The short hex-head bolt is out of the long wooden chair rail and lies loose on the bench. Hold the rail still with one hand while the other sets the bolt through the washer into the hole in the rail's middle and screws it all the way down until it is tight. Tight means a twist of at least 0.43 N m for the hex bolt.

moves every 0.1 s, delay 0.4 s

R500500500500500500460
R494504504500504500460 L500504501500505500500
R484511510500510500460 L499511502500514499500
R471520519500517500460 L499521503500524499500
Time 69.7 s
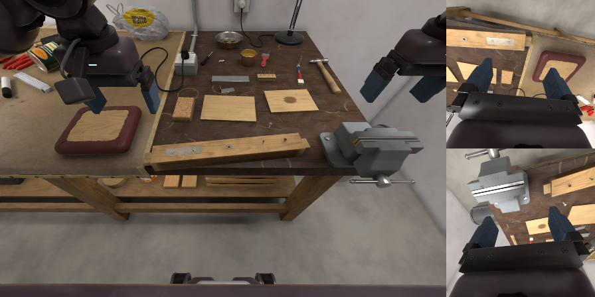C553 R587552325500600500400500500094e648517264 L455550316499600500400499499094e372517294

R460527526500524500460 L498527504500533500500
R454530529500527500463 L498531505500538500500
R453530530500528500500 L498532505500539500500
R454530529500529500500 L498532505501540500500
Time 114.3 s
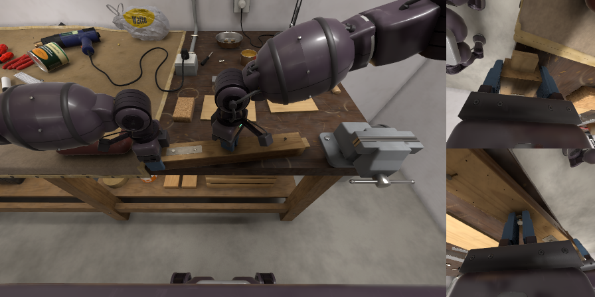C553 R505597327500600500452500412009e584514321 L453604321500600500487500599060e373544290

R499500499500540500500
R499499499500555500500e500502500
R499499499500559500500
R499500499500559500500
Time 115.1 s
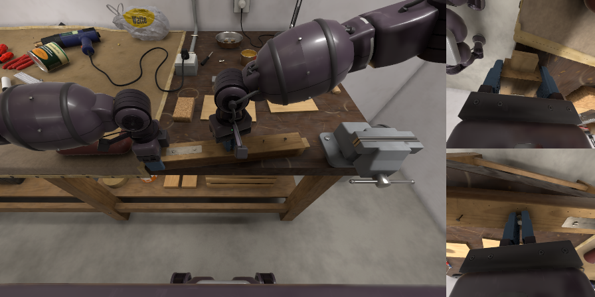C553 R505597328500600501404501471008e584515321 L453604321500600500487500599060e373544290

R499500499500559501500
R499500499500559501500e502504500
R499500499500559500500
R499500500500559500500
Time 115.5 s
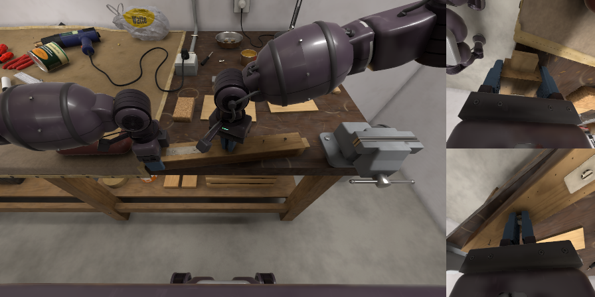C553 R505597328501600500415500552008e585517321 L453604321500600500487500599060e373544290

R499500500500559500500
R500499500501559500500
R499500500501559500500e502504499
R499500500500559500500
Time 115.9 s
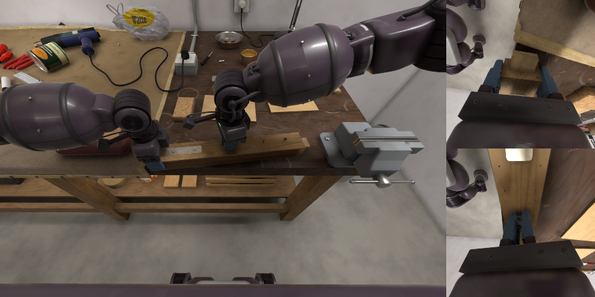C553 R505597327501600500491500600008e586519320 L453603321500600500487500599060e373544290

R499500500500559500500
R500500500501558500500
R500500500501558500500
R500500500500559500500e501505499
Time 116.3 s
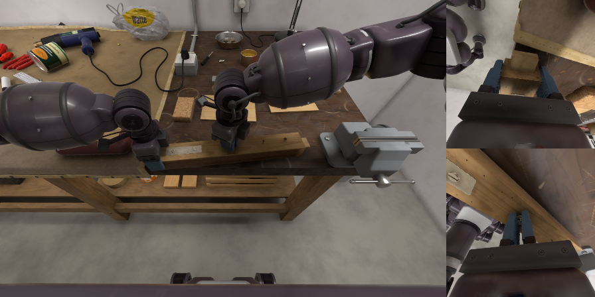C553 R505597327500600500568500573008e587522320 L453603321500600500487500599060e373544290

R500500500500559500500
R500500500500559500500
R500500500500559500500
R500500500500558500510
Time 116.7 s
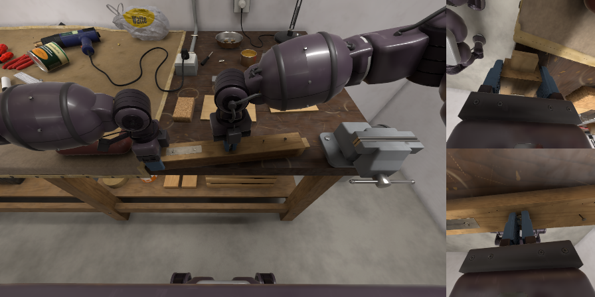C553 R505597327500600500599500510008e588525320 L453603321500600500487500599060e373544290

R500500500500544500508e500504500
R500500500500522500500
hold
hold
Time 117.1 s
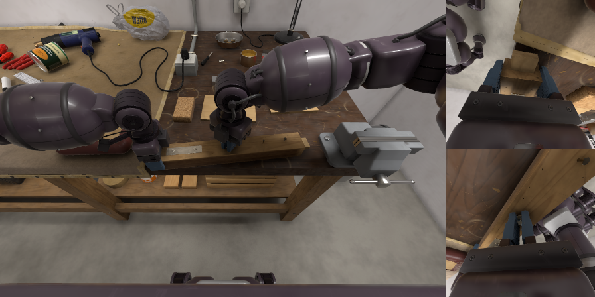C553 R505597327500600500567500426008e589529319 L453604321500600500487500599060e373544290

hold
R500500500500477500500
R500500500500454500500
R500500499500442500500
R500500499500441500500e497490502
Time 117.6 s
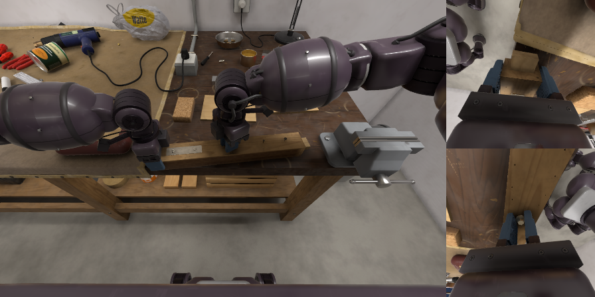C553 R505597327500600500551500414016e589529319 L453603321500600500487500599060e373544290

R500499500500441500500
R500499500500441500500
R501500500500442500500
R500500500500442500500e497491501
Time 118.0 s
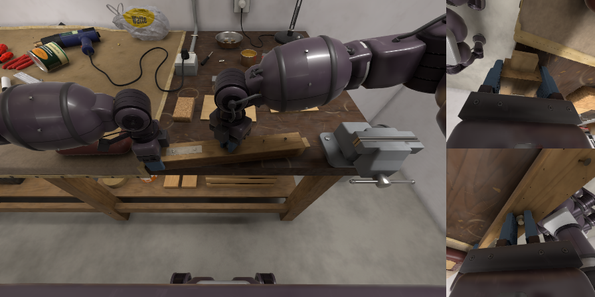C553 R505597327500600500592500460016e588526319 L453603321500600500487500599060e373544290

R500499500500441500500
R500499500500441500500
R500500499500441500500
R500500500500442500500e498493501
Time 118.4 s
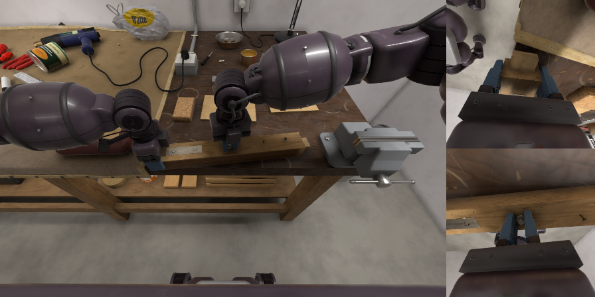C553 R505597327500600500591500540016e587523320 L453603321500600500487500599060e373544290

R500500500500441500500
R500499500500441500500
R500500500500441500500e498494501
R500500500500442500500
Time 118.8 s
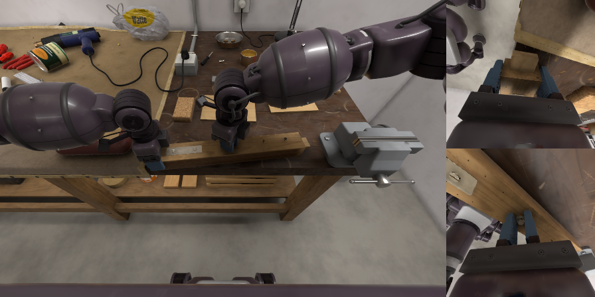C553 R505597327500600500531500595016e586521320 L453604321500600500487500599060e373544290

R500500500499442500500
R500499499499441500500e498494500
R500499500500441500500
R500499500500441500500
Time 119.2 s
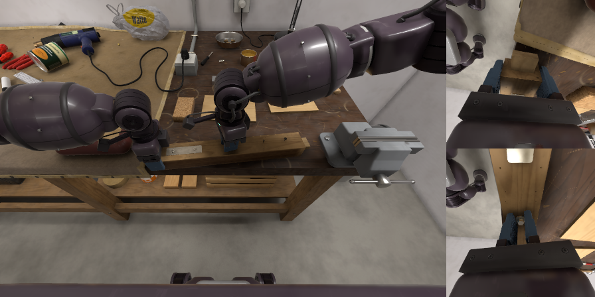C553 R505597327500600501460499592016e586519320 L453603321500600500487500599060e373544290

R501501500500442500500e498495501
R500500500500442500500
R500499500500441500500
R500499499500441500500
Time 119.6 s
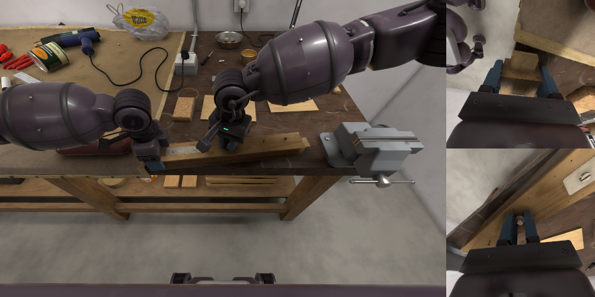C553 R505597328500600500403500522016e585516321 L453603321500600500487500599060e374544290

R500500500500443500483e498495500
R500500500500460500500
R500500500500482500500
hold
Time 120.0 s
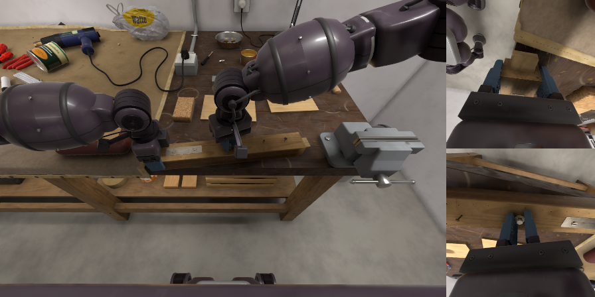C553 R505597327500600500412500452016e584515321 L453603321500600500487500599060e373544290

hold
hold
R500500499500502500500
R500500499500519500500
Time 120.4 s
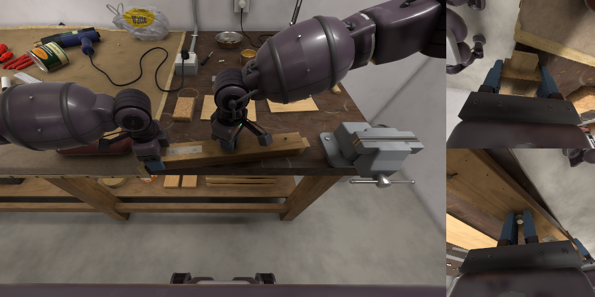C553 R505597328500600500452500413009e584514321 L453603321500600500487500599060e373544290

R500500499500541500500
R500500499500555500500
R500500499500559500500e501503500
R500500499500559500500
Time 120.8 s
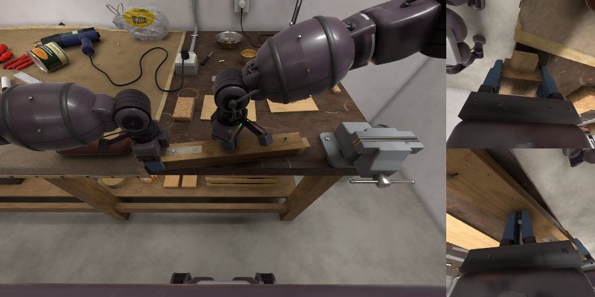C553 R505597327500600501444501417008e584514321 L453603321500600500487500599060e373544290

R499500499500559500500
R499500499500559501500
R499500499500560501500e502504499
R499500499500560500500
